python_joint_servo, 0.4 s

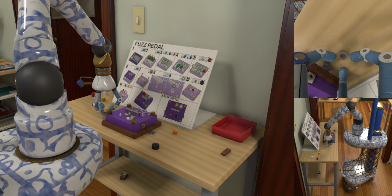R joints -61 36 -44 120 39 40 -21, 416 166 19, 0 0 -100, 98 21 0, 32, tips 0 -24 132, 21 12 132, -21 12 132. Torso joints 532. Base. Camera -272 -591 432, 74 58 -34, 62 -78 0
arm.servo_j([-1.070, 0.622, -0.768, 2.092, 0.686, 0.697, -0.364])
arm.gripper.move(0.032)
arm.move_thumb(0.000, -0.024, 0.132)
arm.move_index(0.021, 0.012, 0.132)
arm.move_middle(-0.021, 0.012, 0.132)
torso.move(0.532)
base.move(0.000, 0.000, 0.000)

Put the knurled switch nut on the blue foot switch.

arm.servo_j([-1.034, 0.655, -0.720, 2.099, 0.728, 0.653, -0.396])
